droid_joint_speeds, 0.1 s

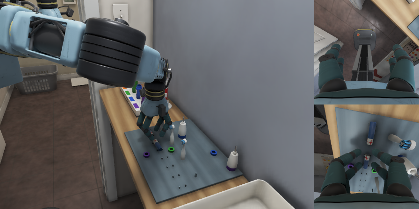R joints 67 96 -92 119 80 -67 51, 336 -415 50, 0 2 -100, 90 -43 -1, 22, tips 19 -19 131, 19 19 131, -19 19 131, -19 -19 131. L joints 101 11 -79 115 -74 97 16, 283 -35 278, 0 0 -100, 0 -100 0, 112, tips 19 66 131, 19 -66 131, -19 -66 131, -19 66 131. Torso joints 766. Base. Camera -175 -763 494, 73 48 -48, 56 -83 2

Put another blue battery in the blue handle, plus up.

[-0.12, -0.13, -0.11, -0.11, -0.15, 0.21, 0.03, 0.80, 0.000, 0.000, 0.000, 0.000, 0.000, 0.000, 0.000, 0.000, 0.000, 0.000, 0.000, 0.000, 0.00, 0.00, 0.00, -0.01, 0.00, 0.00, -0.01, 0.00, 0.000, 0.000, 0.000, 0.000, 0.000, 0.000, 0.000, 0.000, 0.000, 0.000, 0.000, 0.000, 0.000, 0.000, 0.000, 0.00]
